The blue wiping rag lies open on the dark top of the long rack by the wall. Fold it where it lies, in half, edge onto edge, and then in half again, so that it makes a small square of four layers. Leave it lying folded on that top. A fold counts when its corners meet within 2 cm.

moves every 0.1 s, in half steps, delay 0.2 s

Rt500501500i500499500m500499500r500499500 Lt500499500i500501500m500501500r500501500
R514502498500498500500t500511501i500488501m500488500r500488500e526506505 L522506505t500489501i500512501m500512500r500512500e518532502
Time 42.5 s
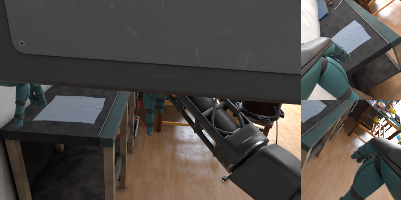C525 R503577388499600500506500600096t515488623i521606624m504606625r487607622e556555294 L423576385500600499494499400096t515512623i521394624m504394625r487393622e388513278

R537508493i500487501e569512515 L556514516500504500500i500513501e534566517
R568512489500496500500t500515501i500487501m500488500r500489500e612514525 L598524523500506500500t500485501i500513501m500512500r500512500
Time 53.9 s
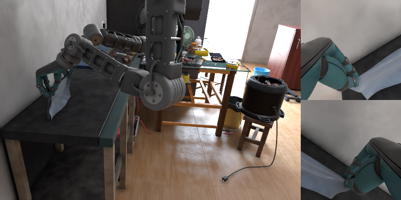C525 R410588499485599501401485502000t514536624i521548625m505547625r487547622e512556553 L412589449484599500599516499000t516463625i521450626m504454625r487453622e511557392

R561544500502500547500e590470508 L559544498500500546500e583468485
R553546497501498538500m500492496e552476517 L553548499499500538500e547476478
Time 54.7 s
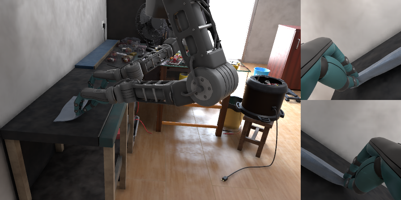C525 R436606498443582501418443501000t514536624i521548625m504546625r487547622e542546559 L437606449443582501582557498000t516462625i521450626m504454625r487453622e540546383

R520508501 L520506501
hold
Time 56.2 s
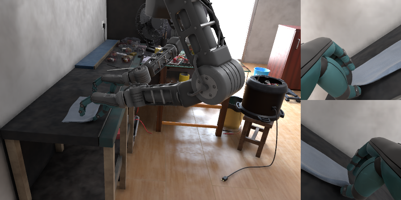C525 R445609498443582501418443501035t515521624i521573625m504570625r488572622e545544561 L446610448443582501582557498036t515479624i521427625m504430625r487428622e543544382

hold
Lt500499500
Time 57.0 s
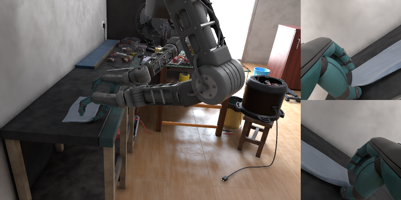C525 R445610498443582501418443501037t515521624i521573626m504573625r488574621e545544561 L447610448443582501582557498037t515479624i521427625m504427625r487427622e543544382

R501462508511466489500t500501500 L503460490489534489500
R482456514516452486500t500501500 L481454487486548486500
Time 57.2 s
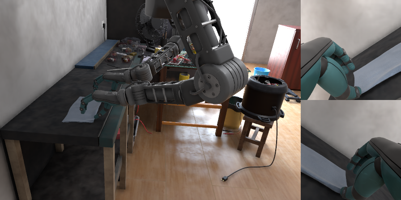C525 R447607498443582501418443501038t515520624i521573626m504573625r488574621e548542562 L448608448443582501582557498037t515479624i521427625m504427625r487427622e545542380

R476450513516446484500e446462600 L476448487484554486500
R476450511514444484500e404458616 L475446491484556486500e398462386
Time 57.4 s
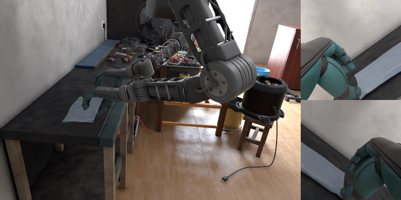C525 R450603498446584498416446493038t515520624i521573626m504573625r488574621e548539568 L451604448446584503583554490037t515479624i521427625m504427625r487427622e545539374

R473454508516444484500 L471452494484556484500e357456380
R464460509517446482500 L463460493482554483500
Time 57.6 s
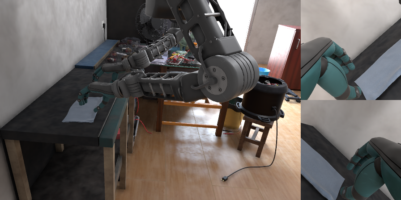C525 R447597500453588493417453470038t515520624i521573626m504573625r488574621e543535578 L448598446453588509582547467037t515479624i521427625m504427625r487427622e541535364

R462470509517452482500e369444573 L461470493484550484500
R466478510514456484500e391448548 L465480493486546484500e379450452
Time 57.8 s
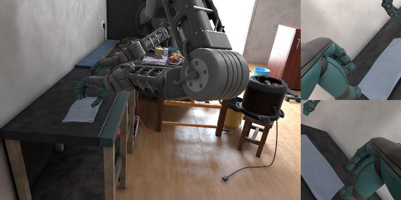C525 R445593501459591489423460451038t515521624i521573626m504573625r488574621e530530591 L446593446460591512576540449037t515479624i521427625m504427625r487427622e527531352

R469484506512458485500e403454534 L465486493486542486500e399456470
R465488507512458485500e408458522 L462488497486540486500e407464484
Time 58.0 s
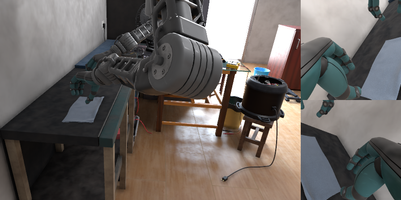C525 R441589502467594488431468435038t515521624i521573626m504573625r488574621e516524599 L442589445467594513567533433037t515479624i521427625m504427625r487427622e511525344

R459490505512460485500e412464511 L456492498488540486500e412468494
R459492503512460485500e413468503 L456494498488540486500e419474501
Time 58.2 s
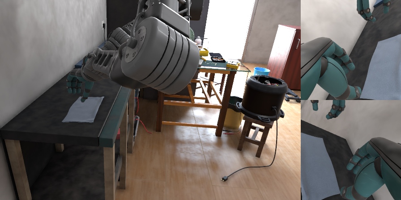C525 R439587502474596488440474424038t515521624i521573626m504573625r488574621e506520603 L439588444474596513557526422037t515479624i521427625m504427625r487427622e501521340

R459494503512458485500e414472495 L458496498488542486500e422480510
R457494502512456483500 L456496500486544484500e419486519
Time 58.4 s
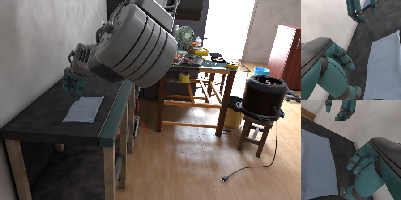C525 R436587503478597489449479417038t515521624i521573626m504573625r488574621e497516604 L435587444479597511549521415037t515479624i521427625m504427625r487427622e492518340

R456494500514454484500 L453494502486546484500
R458494498514456486500 L455494502486544486500
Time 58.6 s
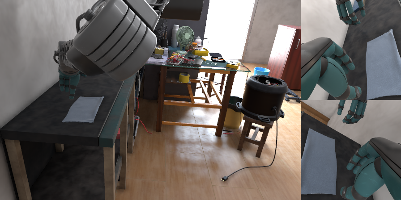C525 R431586503486599491464487408038t515521624i521573626m504573625r488574621e488513604 L430586443486599509534513407037t515479624i521427625m504427625r487427622e484515340

R464496497512462485500 L463496503487540488500
R478498499508474489500 L477498503493528491500
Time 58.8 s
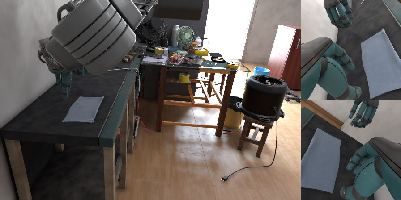C525 R427585504491599494475492404038t515521624i521573626m504573625r488574621e480511601 L427586443491599506523508403037t515479624i521427625m504427625r487427622e476514343

hold
R500500500500496500500 L500502500498502498500
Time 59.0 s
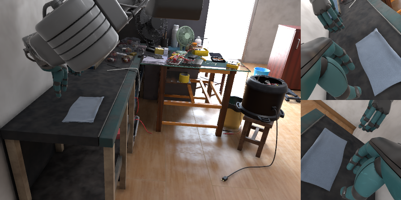C525 R422585504498600499493498400038t515521624i521573626m504573625r488574621e473512598 L421585443498600502504502400037t515479624i521427625m504427625r487427622e469515347

R504502499
R500502500500500500500
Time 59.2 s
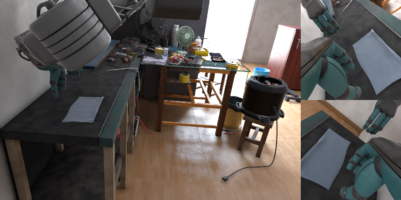C525 R421584504500600500498500400038t515521624i521573626m504573625r488574621e471513596 L420585443500600501499501400037t515479624i521427625m504427625r487427622e467515348

R498500500
R510506485 L502506512
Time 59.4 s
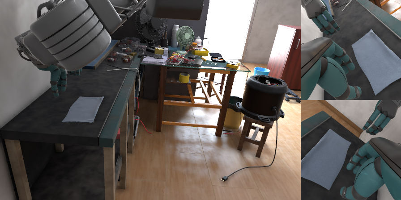C525 R421585504500600500499500400038t515521624i521573626m504573625r488574621e471513596 L420585444500600500499500400037t515479624i521427625m504427625r487427622e467516349

R527516463 L506516533
R544526439 L509530554500498500500
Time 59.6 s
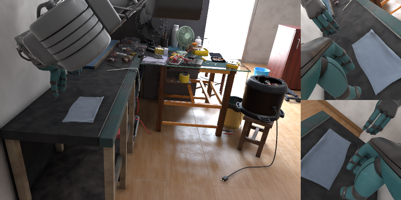C525 R421585504500600500499500400038t515521624i521573626m504573625r488574621e471513596 L420585444500600500499500400037t515479624i521427625m504427625r487427622e467516349

R554534424500498500500 L511538568
R559542417 L512544574
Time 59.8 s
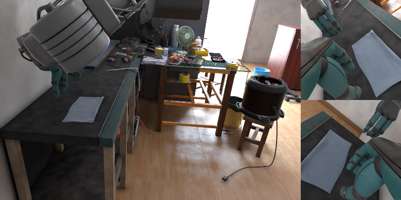C525 R424586500500600500499500400038t515521624i521573626m504573625r488574621e471514595 L421587447500600500499500400037t515479624i521427625m504427625r487427622e466517351

R559548417500498500500 L513550572500498500500
R557556421500498500500 L511558566
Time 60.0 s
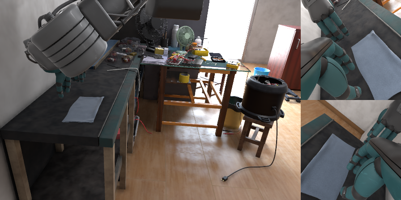C525 R429590492500600500499500400038t515521624i521573626m504573625r488574621e470518592 L422591453500600500500500400037t515479624i521427625m504427625r487427622e464521355

R550566426500498500500 L514566560502498500500
R542570443 L506564543
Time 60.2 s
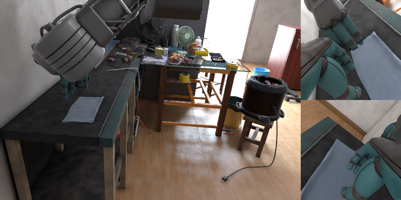C525 R434593486500600500500500400038t515521624i521573626m504573625r488574621e469524587 L423595459500600500500500400037t515479624i521427625m504427625r487427622e462526361

R527558461 L505554527
R515544480 L502538514
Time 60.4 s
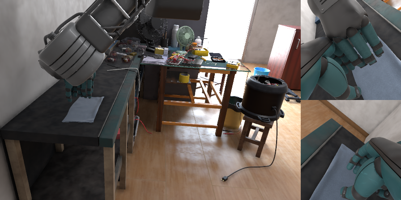C525 R439599478500600500500500400038t515521624i521573626m504573625r488574621e468530581 L424601466501600500500500400037t515479624i521427625m504427625r487427622e461530367

R505532493 L501530506
R500524500 L500522502
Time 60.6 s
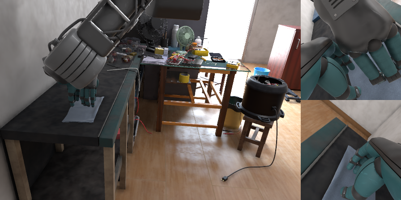C525 R444608471501600501501501400038t515521624i521573626m504573625r488574621e469534577 L425609470500600500501500400037t515479624i521427625m504427625r487427622e461533371

R500516500 L498516500
R500510500 L498510500
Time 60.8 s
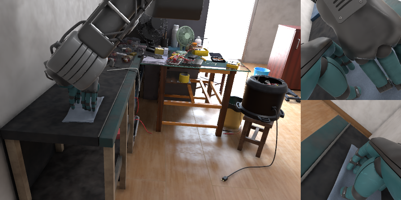C525 R445612471501600501501501400038t515521624i521573626m504573625r488574621e470535575 L425612471500600500501500400037t515479624i521427625m504427625r487427622e461535372

hold
L500504498
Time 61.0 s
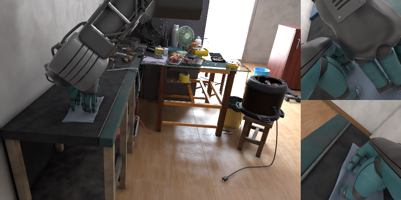C525 R445613470500600500501500400037t515520624i521572626m504572625r488574621e470536574 L425614471500600500501500400037t515479624i521427625m504427625r487427622e462535373

Rm500501500
hold
Ri499502500m500502501 L500506498
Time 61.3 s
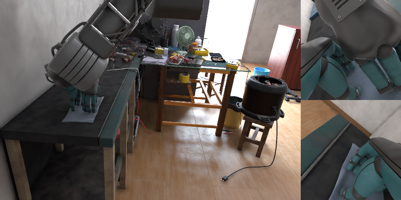C525 R445613470500600500501500400037t515520624i521572626m504572625r488574621e470536574 L425614471500600500501500400037t515479624i521427625m504427625r487427622e462535373

Rt500501500i499503500 L500508498m501499500
hold
Rm501502501 L500508498t499500500
Ri500502500
hold
Rt500502500i500501500m500501501r500499500 Lt499499500m499500500r500501500
Rt500505500i500496500m499496500r500496500 Lt499495500i500504500m499504500r500505500
hold
Ri500496500m500495500r500496500 Li500505500m500504500r500505500
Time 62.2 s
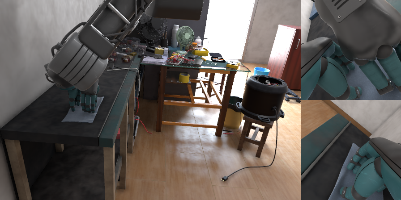C525 R444613470500600500501500400038t515520624i521573625m505573625r488574621e470536574 L425614472500600500501500400037t516480624i521427625m505427625r487427622e461535373

Rt500505500i500496500m500495500r500496500 Lt500495500i500505500m500504500r500505500
Ri500496500r500496500 Lm500504500r500505500
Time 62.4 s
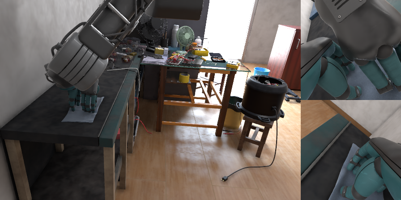C525 R444613470500600500501500400033t515522624i521571625m504570625r488571621e470536574 L425614471500600500501500400033t515478624i521430625m504430625r487430622e461535373

R503510504t500505500i500496500m500496500r500496500 Lt500495500i500505500m500504500r500505500
Rt500505500i500496500m500496500r500496500 Lt500495500i500505500m500504501r500505500
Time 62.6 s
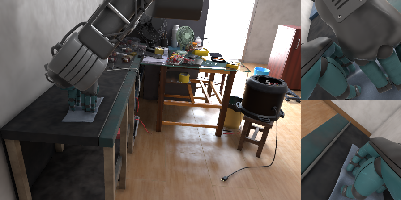C525 R444613470500600500501500400030t515523624i521569625m504567625r488569621e470536574 L424614471500600500501500400030t515477624i521432625m504432625r487433622e461535373

Rt500505500i500496500m500496500r500496500 Lt500494500i500505500m500504501r500505500
Rt500506500i500496500m500496500r500496500 Lt500494500i500505500m500504500r500505500
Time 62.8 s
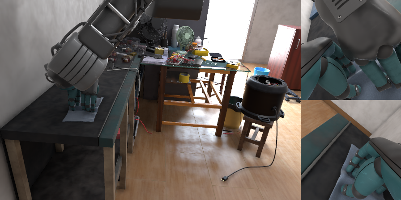C525 R444613470500600500501500400026t515525625i521567625m504565625r488566621e470536574 L424614471500600500501500400026t515476625i521435625m504435625r487436622e461535373

R503508504t500506499i500496500m500495500r500496500 Lt500494500i500505500m500505500r500505500
Rt500506499i500496500r500496500 Lt500494500i500506500m500505500r500505500
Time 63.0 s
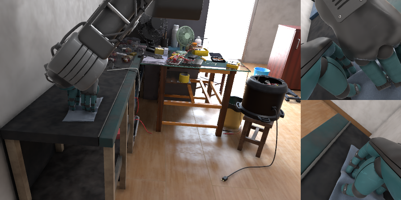C525 R444613470500600500501500400022t515527625i521565625m504563625r488564621e470536574 L424614472500600500501500400021t515474625i521438625m504437625r487439622e461535373

Rt500506499i500496500m500495500r500496500 Lt500493500i500506500m500505500r500505500
R503510504t500504500i500496500m500495500r500496500 L504510499t500493499i500506500m500505500r500505500
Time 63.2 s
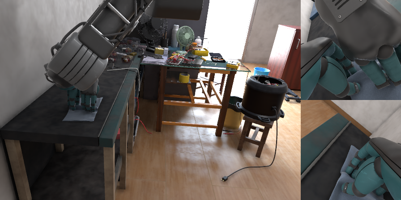C525 R444613470500600500501500400017t515529625i521562625m504560625r488561621e470536574 L424614472500600500501500400017t515472625i521440626m504440625r487442622e461535373

Rt500503500i501496500r500496500 Lt500492499i500506499m500505500r500505500
Rt500503500i501496500m500495500r500496500 Lt500493499i500506499m500505500r500506500
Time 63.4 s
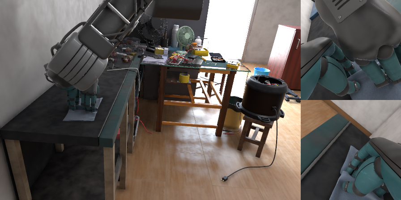C525 R444613470500600500501500400012t515532624i521560625m504558625r488559621e470536574 L424614471500600500501500400011t515469625i521444626m504443625r487445622e461535373

Rt500504500i500496500m500495500r500495500 Lt500494500i500506499m500505500
Rt500504500i500496500r500495500 Lt500499500m500505500
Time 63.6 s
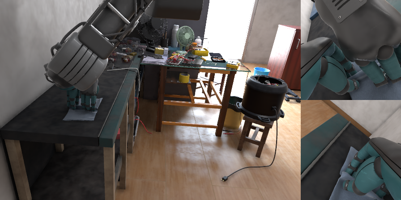C525 R444613470500600500501500400007t515534624i521557625m504555625r488556621e470536574 L424614472500600500501500400004t515465625i521447626m504446625r487448622e461535373

Rt500505500i500496500m500495500r500495500 Lt500495499i500502499m500501500
Rt500501500i500495500m500495500r500495500 Lt502476492i498513495m501506497
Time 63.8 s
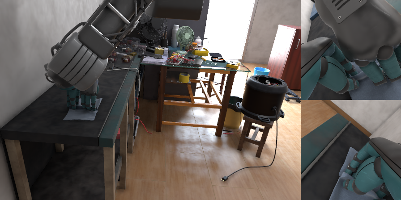C525 R444613470500600500501500400003t515535624i521555625m504552625r488554621e470536574 L424614472500600500501500400002t515465625i521448626m504449626r487452622e461535373

Rm500499500 Lt505460481i497522490m501510494
R502500500500500500500i500494498 L502500500t507452472i497528485m501514492
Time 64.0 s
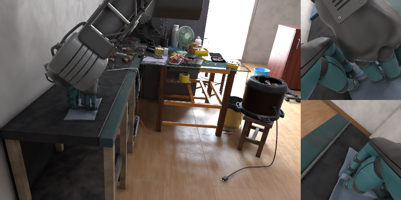C525 R444613470500600500501500400001t515536625i521553625m504551626r488551622e470536574 L424614472500600501501501400001t515466626i522449626m504450626r487453622e461535373

Rt501509498i500497499m501498499 L502500502
R502502502 Lt507453471i497527485
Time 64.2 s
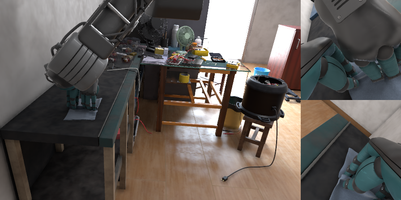C525 R444613470500600500501500400001t515535625i521552626m504549626r488549622e470536574 L424614472500600500501500400000t515464625i521449626m504450625r487453622e461535373

Lt507452471i497528484m501514492
hold
